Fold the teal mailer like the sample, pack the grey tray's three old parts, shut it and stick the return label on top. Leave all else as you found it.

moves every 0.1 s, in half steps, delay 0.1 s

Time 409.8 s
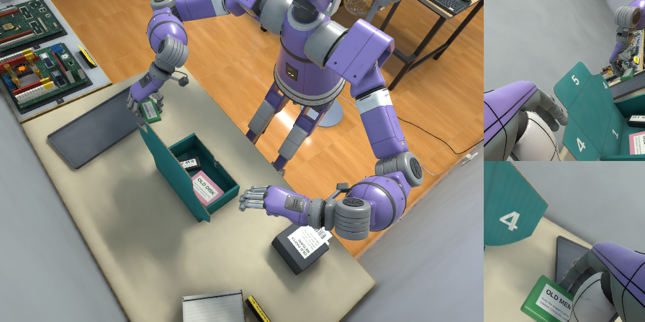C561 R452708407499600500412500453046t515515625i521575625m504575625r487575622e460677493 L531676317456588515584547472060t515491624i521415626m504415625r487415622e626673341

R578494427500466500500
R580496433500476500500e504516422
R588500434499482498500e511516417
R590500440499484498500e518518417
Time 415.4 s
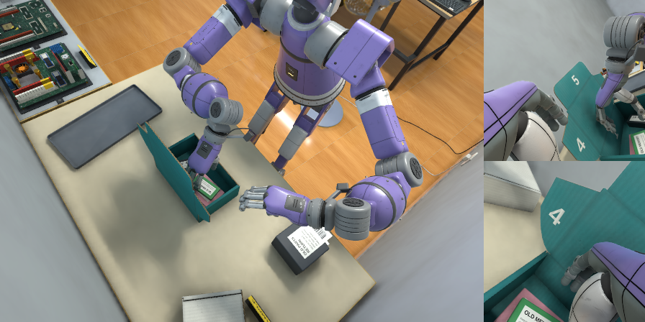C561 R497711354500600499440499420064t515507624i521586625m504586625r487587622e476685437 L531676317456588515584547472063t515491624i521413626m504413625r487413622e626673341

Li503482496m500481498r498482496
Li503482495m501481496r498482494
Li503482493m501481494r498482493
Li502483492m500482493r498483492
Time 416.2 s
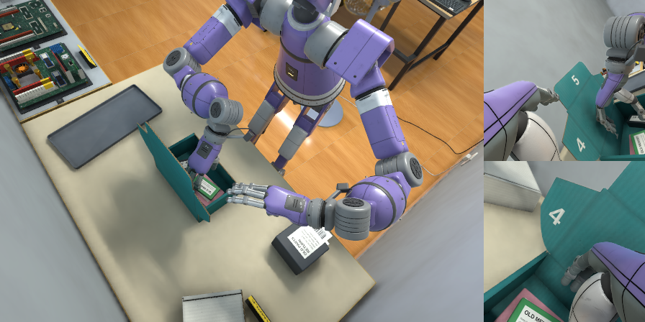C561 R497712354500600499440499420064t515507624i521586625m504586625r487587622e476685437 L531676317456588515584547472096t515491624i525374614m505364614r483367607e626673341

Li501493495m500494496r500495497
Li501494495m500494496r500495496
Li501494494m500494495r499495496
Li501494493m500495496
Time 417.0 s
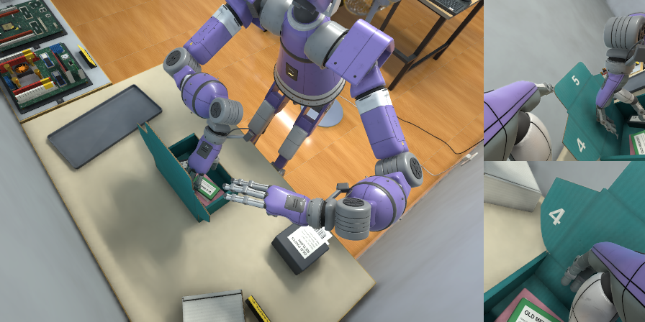C561 R497712354500600499440499420064t515507624i521586625m504586625r487587622e476685437 L531676317456588515584547472096t515491624i526360601m504347602r482355598e625673341

hold
R489496518500494503500t500495500i500506500m500506500r500505500e480492520 L476500508504498502500
R469486556499484506500t500489500i500511500m500511500r500511500 L437502522509498506500
R451480584496478508500t500484499i500512500m500516500r500515500 L405502533510496507500
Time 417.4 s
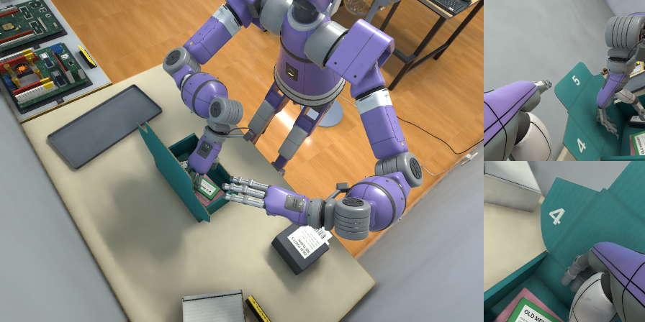C561 R497711355499600499442499419066t515506624i521588625m504587625r487588622e475685438 L530676318455588515584547473096t515492624i527355596m504347602r483355598e624674341

R445480593496478508500t500485499i500513499m500515500 L396502538512496509500e437522492
R448480591496476508500i500509499r500509499 L400502540512496509500
R450480590496476508500 L404502539510496507500
R450480590496476508500e466466628 L411504551508496507500
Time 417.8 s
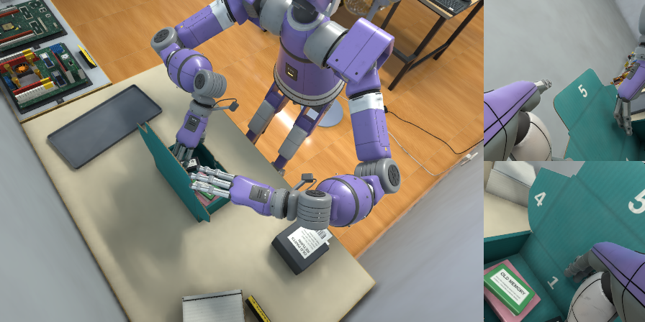C561 R486707373493600495456493410096t515488623i521605625m503606625r487604622e463683460 L509677326450584522581554479096t515491624i527355595m504347602r483355598e611678340

R448480591496478508500e475454634 L421510571
R443482587494478512500 L429512583
R436488578493476518500 L433512585
R433492560492478523500 L451510564
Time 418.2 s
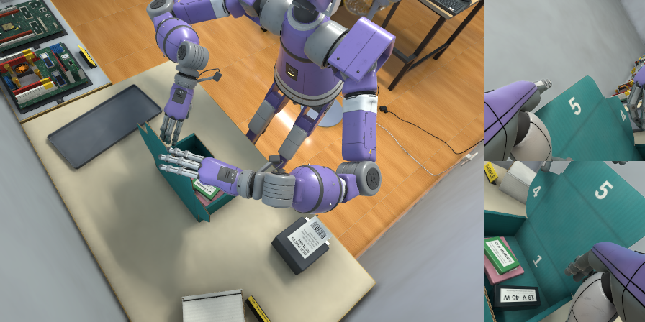C561 R474703392487599490473486405096t515488623i521606624m504607625r487607621e458674489 L491678340447582524580557482096t515491624i527355595m504347602r483355598e600682341

R432498539489482528500 L476504531
R434504525487484530500
R434504522487484530500
R432504523487484530500
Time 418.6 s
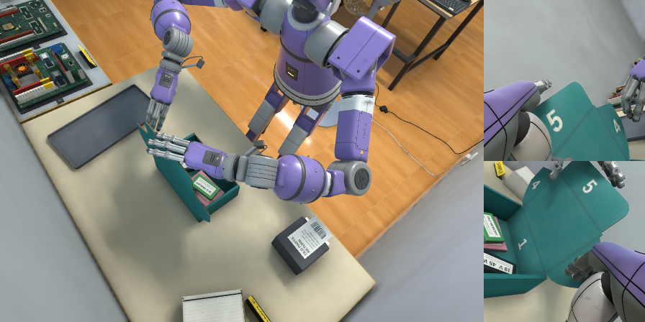C561 R460702402470593479491476403096t515488623i521606624m504607625r487607621e462666509 L484679349447582524580557482096t515491624i527355595m504347602r483355598e595684342

R432506523486484531500
R449506518490488523500 L500502500
R474502509
hold
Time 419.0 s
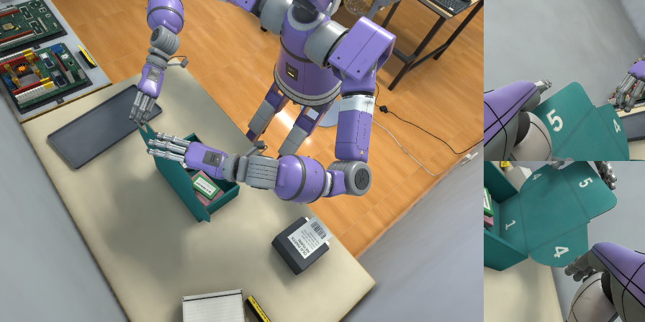C561 R446702406454583467508467406096t515488623i521606624m504607625r487607621e465660519 L484679349447581524580557482096t515491624i527355595m504347602r483355598e595684342

hold
R500500500
hold
hold
L504512502
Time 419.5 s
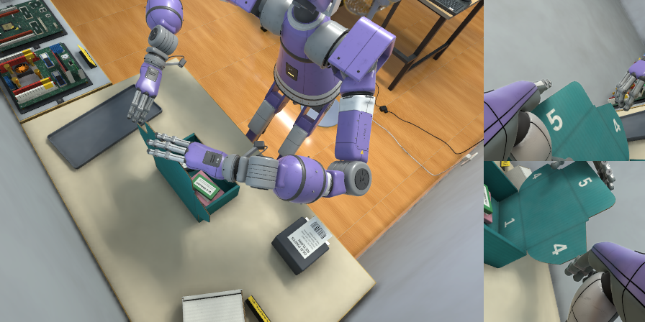C561 R445702406454582467508467406096t515488623i521606624m504607625r487607621e465659519 L485679349447581524580557482096t515491624i527355595m504347602r483355598e595684342

L508522507
L522524516496500505500
L536518528493500510500
L541522532488500514500
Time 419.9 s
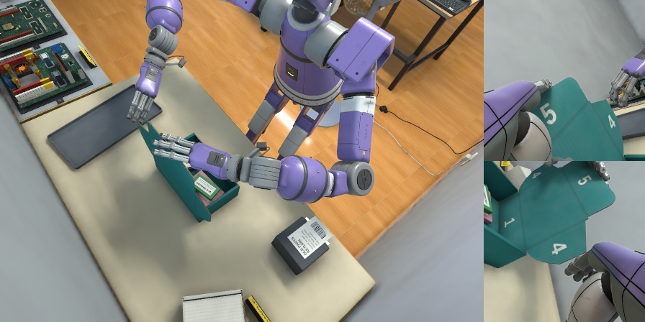C561 R445702406454582467508467406096t515488623i521606624m504607625r487607621e465659519 L488683351445580522579559481096t515491624i527355595m504347602r483354597e598686343

L537530530484500519500r499502501
L532540526481500522500i500499498r499502501
L527546522481500522500i500497495r499503503
L514550512484500519500i500495493r499504505
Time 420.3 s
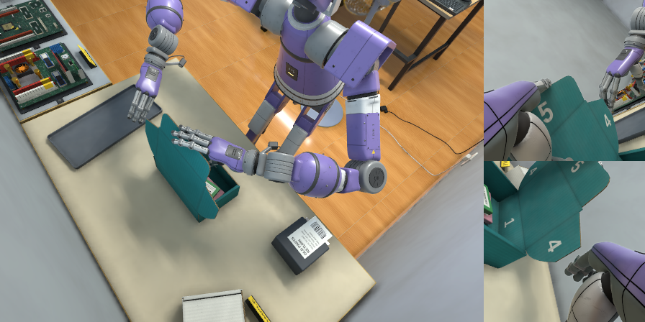C561 R445702406454582467508467406096t515488623i521606624m504607625r487607621e465659519 L495687357433573512569568473096t515491624i527354593m504346601r482354595e611691347

L502556503486500515500m500501502r499505507
L502566499490500507500i501496493m500503504r499505507e516524525
L507570502492500499500i500502502m500504506r499505507e520516520
L515558504491498492500i500503505m500504505r500505506
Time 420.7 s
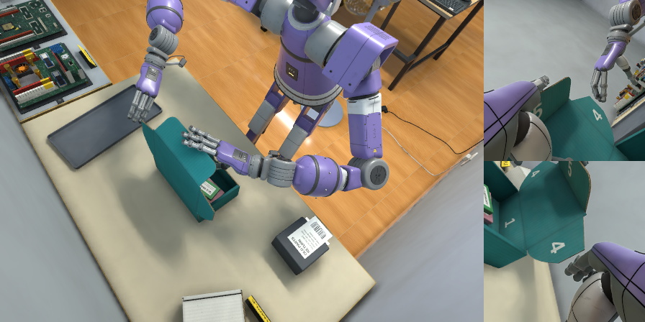C561 R445702406454582467508467406096t515488623i521606624m504607625r487607621e465659519 L497697358425566504561572466096t515491624i527350589m504347603r482356598e618697354

L519552506490494487500m500503502r501504504
L516544501488492484500i500501501m500498496r502501501
L512542496487492482500i500502502m501494492r503497496
L507536492488494484500i500503503m501494493r503496495
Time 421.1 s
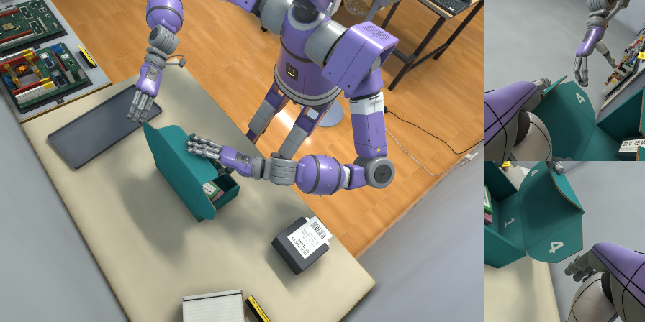C561 R445702406454582467508467406096t515488623i521606624m504607625r487607621e465659519 L500706358430571495567564463096t515491624i527354594m504347603r482356599e622697355

L503534490489494486500m501494492r504498496
L500522493493496490500m501495492r504502502
Lr503509510
Lm500499498r502511514
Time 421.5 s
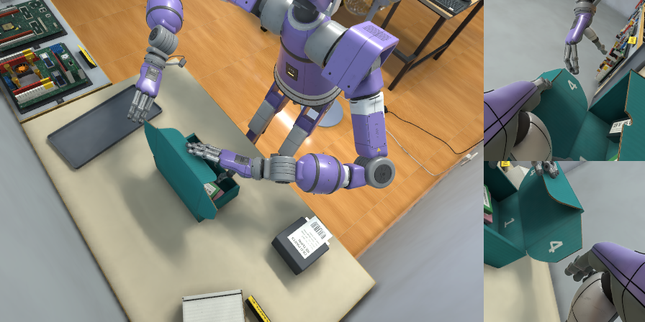C561 R445702406454582467508467406096t515488623i521606624m504607625r487607621e465659519 L501711356434574488572558462096t515491624i527357597m505339592r483348588e623697355

Lm499502503r500510513
Lm499504505r499508511
Lm500503504r498509511
L499508498r499510512
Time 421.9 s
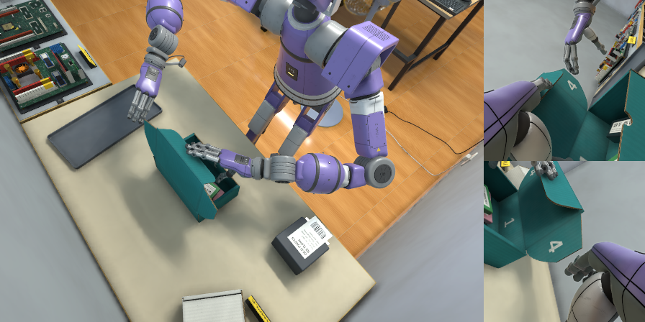C561 R445702406454582467508467406096t515488623i521606624m504607625r487607621e465659519 L501711357434574488572558461096t515491624i527357597m504344598r482351592e623697355

L512492496498498494500t503500501r500504505
L542460493494496489500t500500501m500497497r501498497
L562436479492494489500t499501499i500499499r501496495
L561428455493494490500i500498499
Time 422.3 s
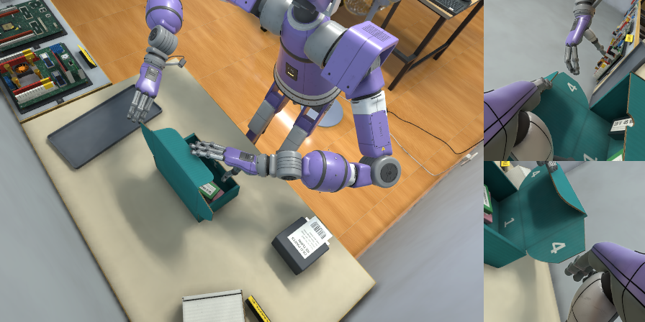C561 R445702406454582467508467406096t515488623i521606624m504607625r487607621e465659519 L507705356438577485575553461096t516492625i527357597m505343598r481353595e626695354

L552436436493494490500t499501498i500498498
L551440425491494492500t499504499i500498498
L555454424491492492500t500497500i497513514m499518518r503517517
L563468421490492490500t501495501i495525523m499529523r504526523
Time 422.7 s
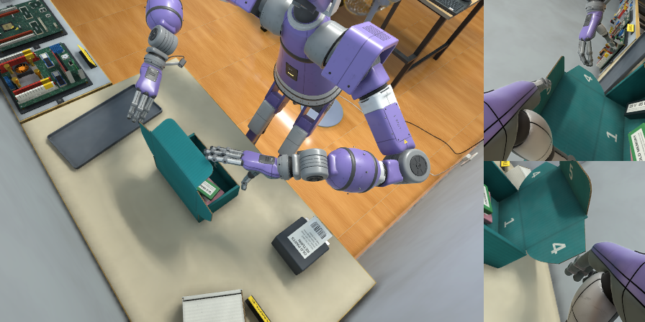C561 R445702406454582467508467406096t515488623i521606624m504607625r487607621e465659519 L519692341443579477580546461096t514495623i527354595m504344598r482351592e636679349

R499500496 L549486419492490489500t501503501i495530524m500534521r504526520
R492500486 L511504412493488490500t501512501m500526511r502517510
R485502476 L478520407493486490500t495522498i499515507m500520505r502517508
R481502474 L459528406494486492500t498517498i499509504m500513502r501513505
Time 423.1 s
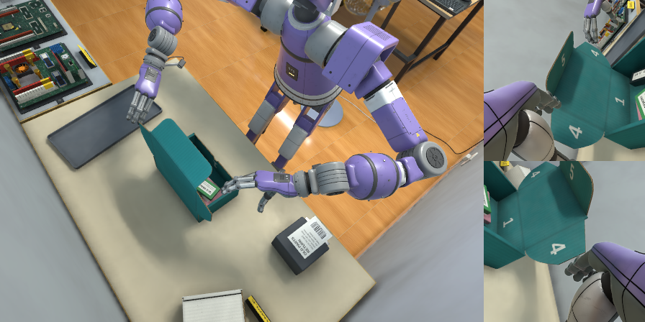C561 R444702404454582467508467406096t515488623i521606624m504607625r487607621e465660518 L526691323451581469586538465096t516499625i522386620m504382624r486381617e641670348

R484500475 L453538413495488494500t502511498m500508501r501509504
R485500476 L450556433495492496500t503503499i500503501
R488500481 L457556455i500502501
L477534480m500501500r500501500
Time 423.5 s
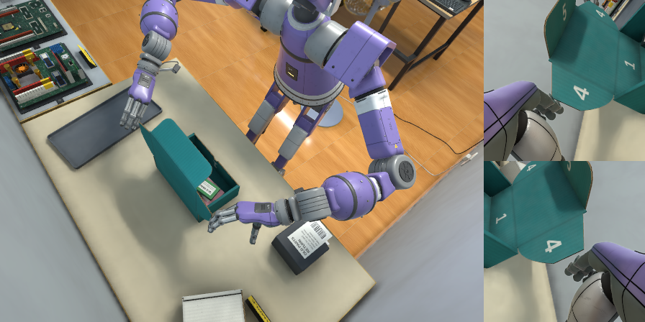C561 R440702399454582467508467406096t515488623i521606624m504607625r487607621e463664513 L516700306457582463589534470096t516513623i521394624m504393625r487392622e625680344

R499498498498500501500 L494510495
hold
hold
hold
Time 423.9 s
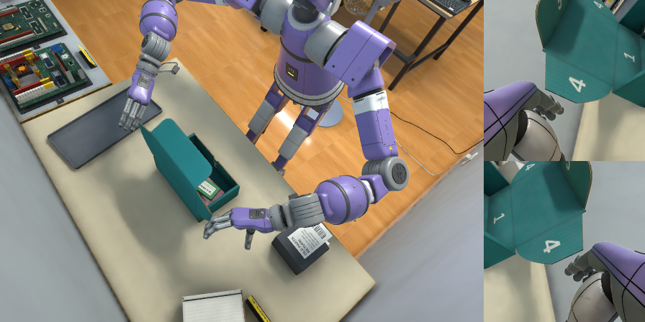C561 R440702398454582466508466406096t515488623i521606624m504607625r487607621e463665512 L515702305457582462589534470096t516512623i521394624m504394625r487393622e622683345

hold
hold
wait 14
R509502496 L497500510
R520502493 L494500519
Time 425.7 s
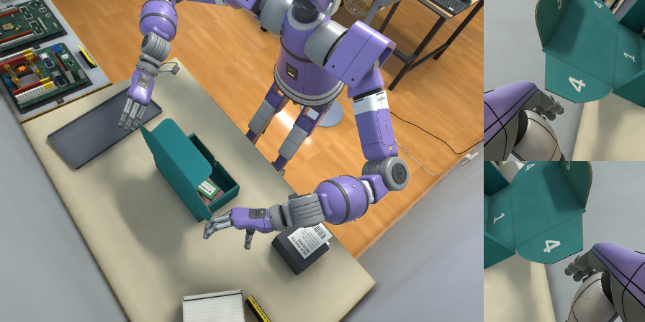C561 R440702398454582466508466406096t515488623i521606624m504607625r487607621e463665512 L514702305457582462589534470096t516512623i521394624m504394625r487393622e622683345

R522500493 L498502524
R522500499 L504502522
R528502507 L514504525
R538506514i502503499 L520506533
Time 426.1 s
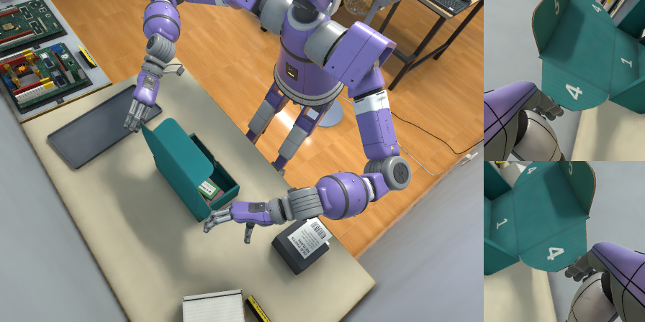C561 R444702398454582466508466406096t515488623i519602625m504607625r487607621e463666511 L515702309457582462590534471096t516512623i519397625m504394625r487393622e623683345

R555508517i503505498 L527510550i503496499
R568510514i504507498e504500509 L528510561i504494498
R570510503i504510497 L517512567i504492498
R561508492i504508497 L504508559i504494498
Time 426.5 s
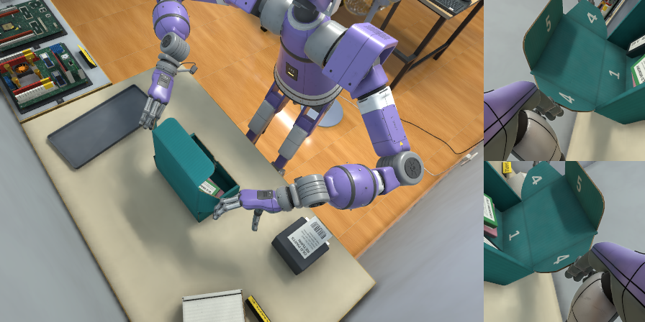C561 R456704401454582466508466406096t515488623i520604625m504607625r487607621e464666514 L521704319457582462589534471096t515512623i520396625m504394625r487393622e632681348

R551506485i503505498 L495504551
R535502484 L490502537i503496499
R496498501 L499498496
R453494517i502504498 L507494452i501498499
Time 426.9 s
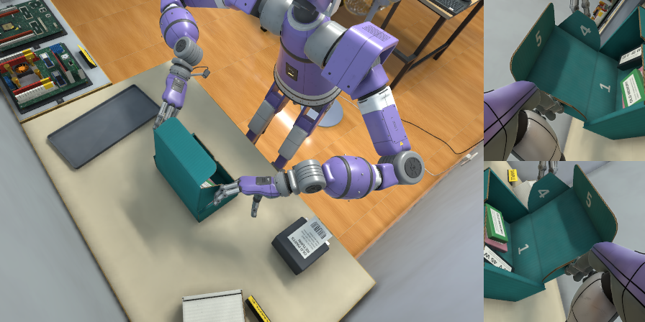C561 R464705399454582466508466406096t515488623i522606624m504607625r487607621e464671510 L520705328457582462590534471096t515512623i522393624m504394625r487393622e634682350

R426492521 L504490425
R422492513 L496492421
R449494505i499501500 L495494449i499499500
R480498503i498500500 L498498481i498500500
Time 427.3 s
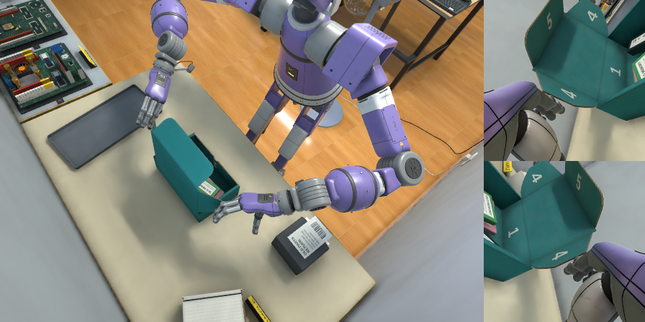C561 R450703402454582466508466406096t515488623i523606624m504607625r487607621e464664515 L520703314457582462589534470096t516512623i523394624m504394625r487393622e632680347

hold
hold
R492482499502492489500 L501494494508504497500
R482464496503484478500 L501486492514510495500
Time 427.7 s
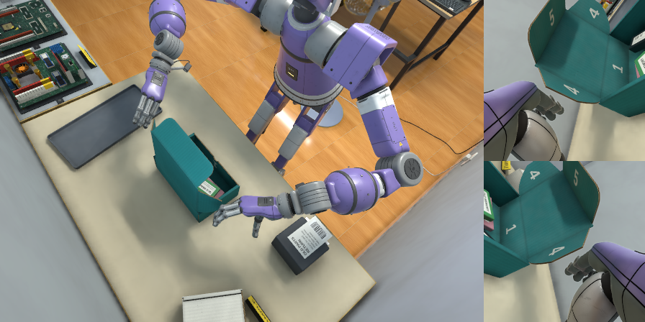C561 R449703402455583466509466406096t515488623i521606624m504607625r487607621e464663516 L520703313457582463589533470096t516512623i521394624m504394625r487393622e631680347

R481458484500482470500 L501480492516512495500
R488466467496484468500 L500480493518512494500
R497474445494486465500 L496482495520510493500
R505484429491486464500 L492486499518510491500
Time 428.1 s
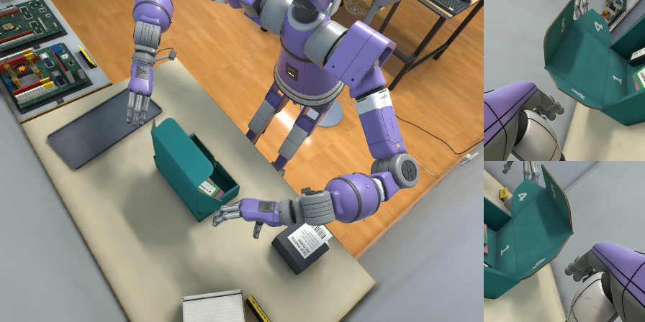C561 R447695397478589461513463408096t515488623i521606624m504607625r487607621e462659513 L520699312458588477588534467096t515512623i521394624m504394625r487393622e626679344

R510488420488488464500 L487488502517508490500
R512488419489490466500 L484490505518508487500
R523480418493492478500e484520422 L483492508516508485500
R538472414e486504421 L484490509516506485500
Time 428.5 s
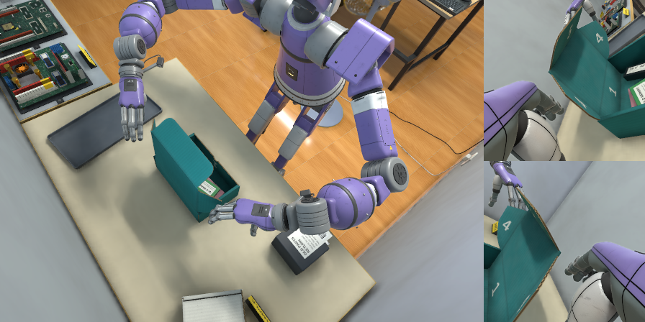C561 R450692380504589454510454412096t515488623i521606624m504607625r487607621e458666498 L518697313465593492589530465096t516512623i521394624m504394625r487393622e618678341

R554478445 L496496525511504492500
R564492485 L511500549
R565504504498498501500 L514506562
R560504497 L505504561500500500500
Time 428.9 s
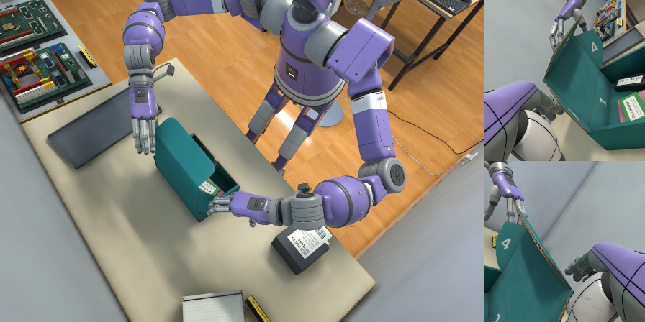C561 R461689371506588454510453412096t514487623i521606624m504607625r487607621e456666488 L518696321470595498589528465096t516512623i521395624m504394625r487393622e616677340

R556512491500494500500 L501512554
R550518493502490499500 L503518548
R533514498500492500500t504503501 L504514532i502497499
R514504499499496498500
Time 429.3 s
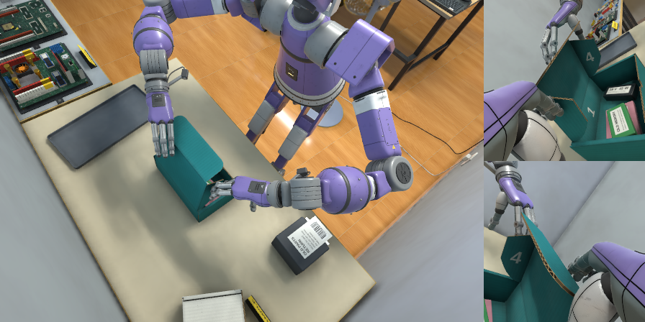C561 R472691370508588454515453413096t512485622i521606624m504607625r487607621e456668486 L519699331470595498590528465096t515512623i519396625m504394625r487393622e621678342

R503500500t505504502 Li503496499
Rt506504502
R500500500500500500500
Li502496498
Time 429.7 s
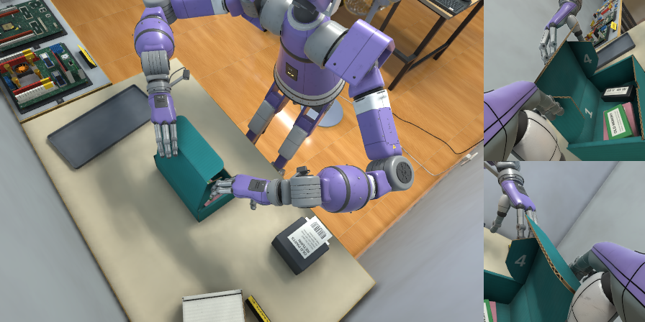C561 R473692370509588454516453413096t514486623i521606624m504607625r487607621e456669486 L519699332470595498590528465096t515512623i521395625m504394625r487393622e622678342

Rt504504501 Li502496499
hold
Li502496499
hold
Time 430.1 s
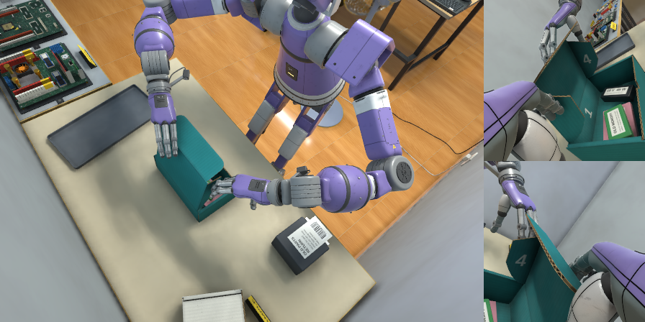C561 R473692370509588454516453413096t516488623i521606624m504607625r487607621e456669486 L519699332470595499590528465096t515512623i521394624m504394625r487393622e622678342

Rt502503501
hold
Rt502504501i501499501
hold
Rt502504501 Li501498499
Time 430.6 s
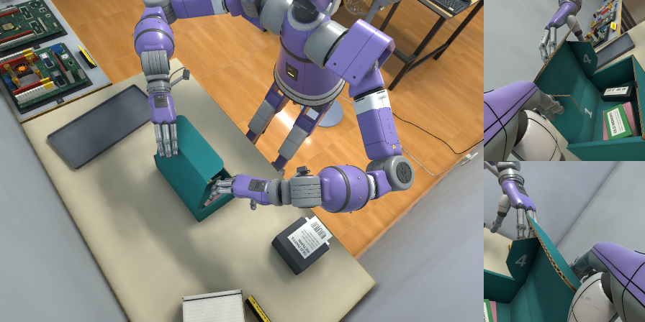C561 R473692370509588454516453413096t516488623i521606624m504607625r487607621e456669486 L519699332470595498590528465096t515512623i522394624m504394625r487393622e622678342

Rt502504501
Rt501504501
Rt501503500
Li501498499
hold
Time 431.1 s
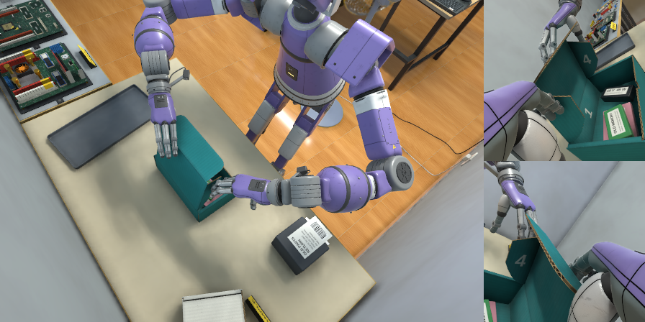C561 R473692370509588454516453413096t516489623i521606624m504607625r487607621e456669486 L519699332470595499589528465096t516512623i522394624m504394625r487393622e622678342

Li501500500
Rt500503501 Li500501500
Li500503501
R503500500 L501502502i500503501
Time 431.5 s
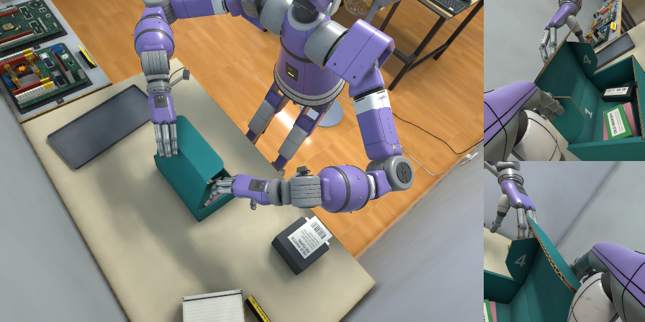C561 R473692370509588454516453413096t516489622i521606624m504607625r487607621e456669486 L519699332470595499589528465096t516512623i521395624m504394625r487393622e622678342

R511508504500496500500 L509510508i500504502
R523520510500488500500t500503500 L516520515i500504501
R528530514500484500500 L521530522e532496509
R528536517500484500500t501503501 L523536520i501501500
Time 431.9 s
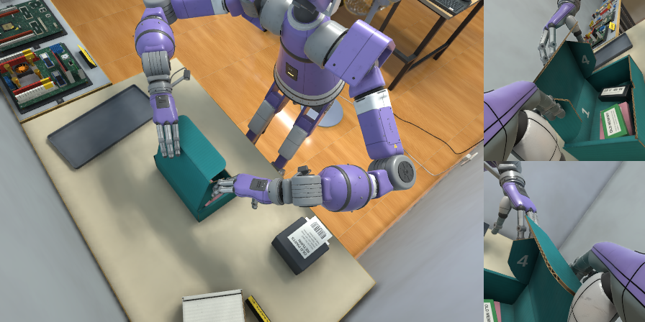C561 R475693371510588454519453414096t515490623i521605624m504607625r487607621e456669487 L521701333470595499589528465096t515512623i521401626m504394625r487393622e624678343

R523538518500482500500 L522540516i500494499
R518538517500482500500t502502501 L521540512i500493498
R514540515500484500500 L517538510i500492498
R512538513500486500500i501500500 L515532506i500494498
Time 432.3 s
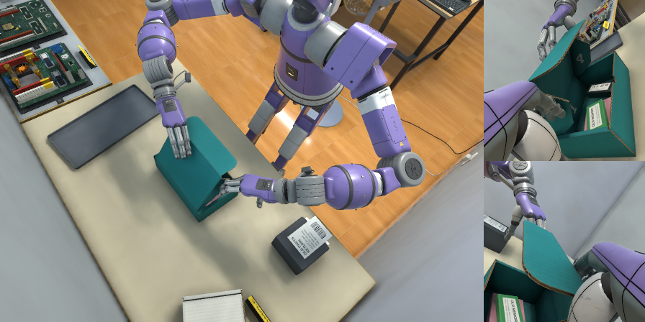C561 R480701374516588455530453417096t515490623i521606624m504607625r487607621e458672489 L525709337469595499589528465096t516512623i521399626m504394625r487393622e631678346

R509530508500488500500 L528502507500502500500i501493497
R505524506501492502500e502506499 L546464511500506500500i501494498
R501514504501496502500i500499500e502500499 L547454520498516501500i501495498
R500508503 L538468527496526501500i500497499
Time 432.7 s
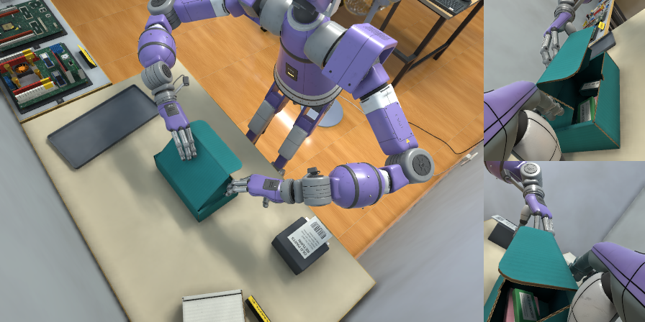C561 R482706376520588457537452420096t516490623i521606624m504607625r487607621e459675489 L531710339469595499589528464096t516512623i521395624m504394625r487393622e637674347

R500504500 L526478528496530501500i500501500
L526482531497534500500
L527480532496534501500
Rt500502500 L522482533497530502500
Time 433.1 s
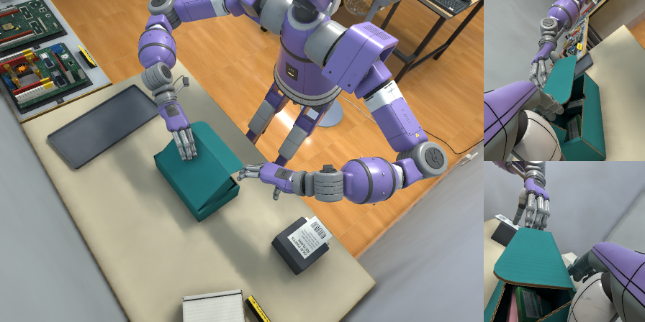C561 R482707377520588457537452420096t516490623i521605624m504607625r487607621e459675489 L538704345469595503579527445096t515512623i521394624m504394625r487393622e641669348

L495492546498520501500
L461504564
Rt500502501 L441508574
Ri501500500 L439506573500500500500
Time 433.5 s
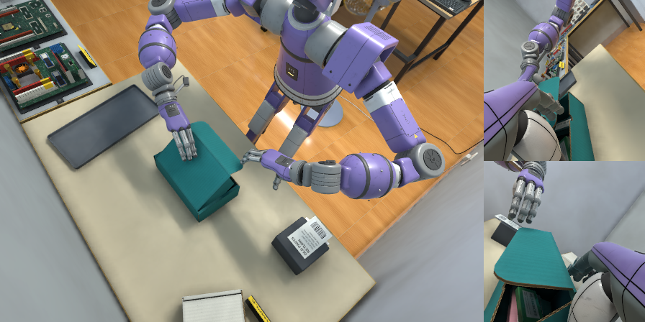C561 R483707377520588457537452420096t516491623i521605624m504607625r487607621e459675489 L538702355469595505569527433096t515512623i521394624m504394625r487393622e639672347

Rt500503501 L458504551
L484502519
Rt500502500
hold
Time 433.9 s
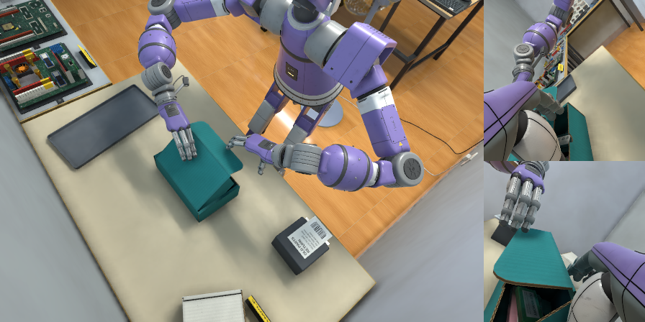C561 R482707377520588457537452420096t516490623i521605624m504607625r487607621e459675489 L529703366469595505569526433096t515512623i521394624m504394625r487393622e630679346

Ri501501499 L500500500
Ri501501499
hold
Ri501501499
Ri501502499
hold
Ri501503498
hold
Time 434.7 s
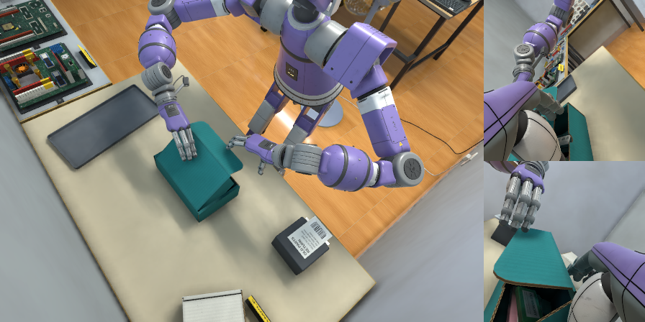C561 R482707377520588457537453420096t516490623i521606624m504607625r487607621e459675489 L529703366469595505569527433096t515512623i521394624m504394625r487393622e630679346

Rt499502500i501503498
hold
Ri501504498
hold
Ri501504498
hold
R502500499500498500500i501504498
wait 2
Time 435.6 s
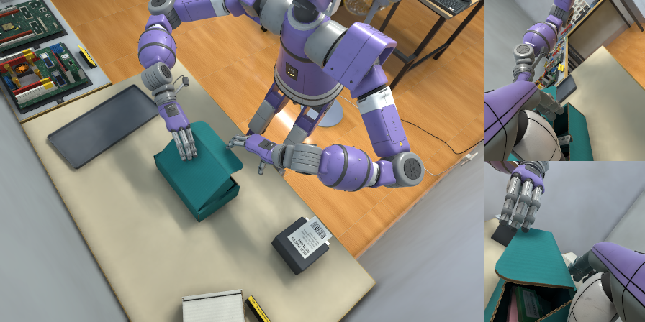C561 R482707377520588457537452420096t515491622i521607624m504607625r487607621e459675489 L529703366469595505569527433096t515512623i521394624m504394625r487393622e631679346

hold
Ri502504498
Ri502504498
Ri502504498
hold
Ri501504498
Rt500501501
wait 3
Rt500503500
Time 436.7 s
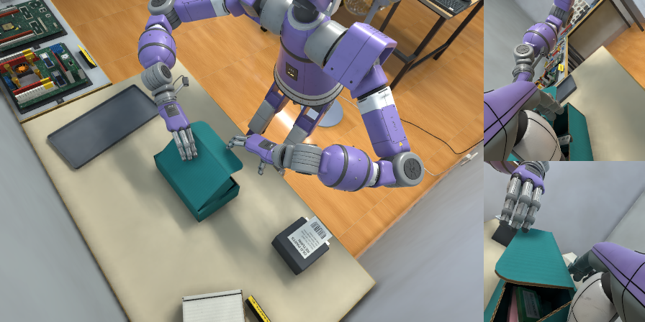C561 R482707377520588457538453420096t515490623i521608623m504607625r487607621e459675489 L529703366469595505569527433096t515512623i521394624m504394625r487393622e631679346

Rt500502500i501504498
hold
Rt500503501
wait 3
Rt500502501
Rt500502500
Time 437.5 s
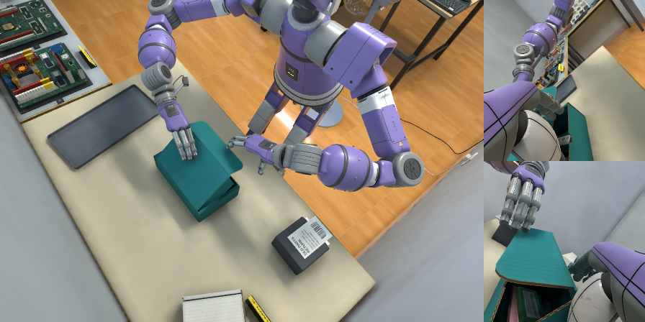C561 R482707377520588457537453420096t515491623i521608623m504607625r487607621e459675489 L529703366469595505569527433096t515512623i521394624m504394625r487393622e631679346

Ri501503498
Rt500502500
Ri501503498
hold
hold
Rt501503501
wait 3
Ri501503498
Ri501503498
Rt500502500i501503498
Ri501503498
Rt500501500i501503498
Ri501503498
